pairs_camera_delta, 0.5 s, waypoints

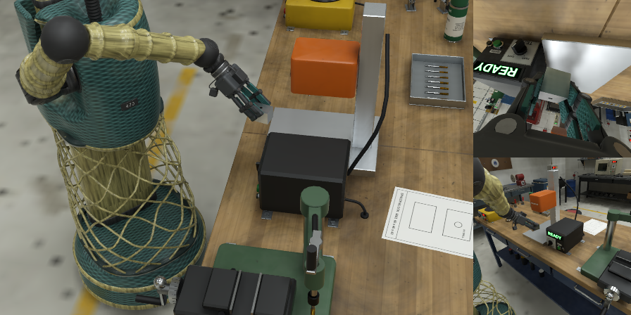R 64 -148 2071, 69 70 19, 44 -62 65, 40. Camera 1476, -5 -73 -68

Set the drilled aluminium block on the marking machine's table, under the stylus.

position x=+103 y=+22 z=+62 rotation rx=-0.3 ry=-7.0 rz=-6.7 grip=-10
